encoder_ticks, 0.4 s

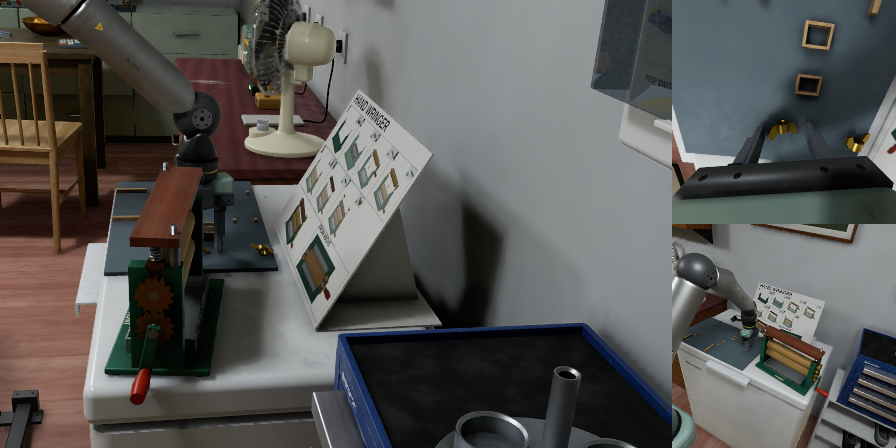R joints 10 31 12 103 -14 47 -91, 557 -22 23, 1 -6 -100, 98 19 0, 56. Torso joints 458. Base. Camera 489 -1316 563, 21 91 -36, 98 -21 6
2163,2404,2184,3215,1894,2581,1007,56,458,0,0,2048

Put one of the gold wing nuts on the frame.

2163,2405,2183,3216,1892,2578,1007,56,458,0,0,2048
